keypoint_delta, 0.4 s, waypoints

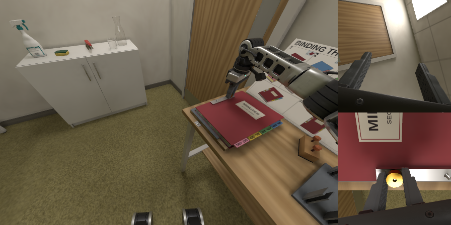R 300 350 476, 0 100 0, -78 0 -63, 24. L -401 24 207, 39 -62 68, -21 -78 -59, 70. Base. Camera 413, 0 71 71, 100 0 0

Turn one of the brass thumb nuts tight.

R499500500511500501489500499 L500500500 B500500500
